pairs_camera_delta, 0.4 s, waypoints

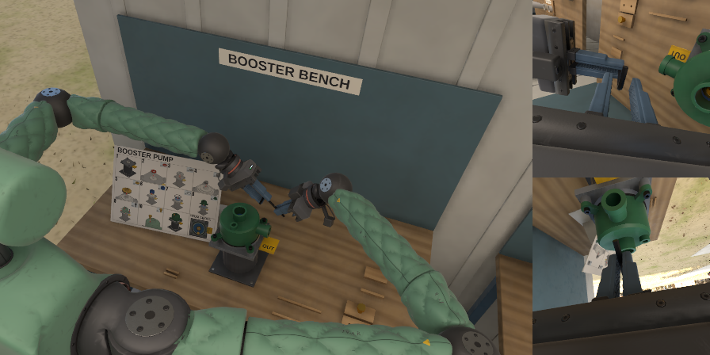R 40 96 1227, -69 31 65, -35 65 -68, 6. L -8 60 1209, 66 67 33, -65 30 70, 24. Base. Camera 1997, 4 -71 -70

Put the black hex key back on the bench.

R: position x=+11 y=+9 z=+5 rotation rx=-2.6 ry=+2.1 rz=+0.9 grip=-6 | L: position x=-110 y=-53 z=+8 | base forward=+0 left=+0 turn_left=+0.0
